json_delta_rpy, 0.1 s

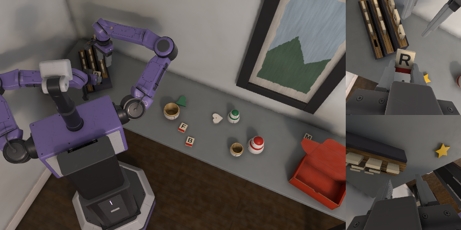R 454 -233 222, -11 15 -98, -93 -37 4, 52. L 371 -154 216, 42 -41 -81, -58 -81 10, 35. Base. Camera -642 -78 1595, 42 -22 -88, -42 -91 2

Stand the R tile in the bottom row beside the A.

{"right": {"position": {"x": -9.5, "y": -8.0, "z": 1.3}, "rotation": {"roll": 2.9, "pitch": 0.6, "yaw": 2.0}}, "left": {"position": {"x": 4.5, "y": -13.4, "z": -6.4}, "rotation": {"roll": -0.6, "pitch": -1.8, "yaw": -3.5}, "grip": 0.27}}
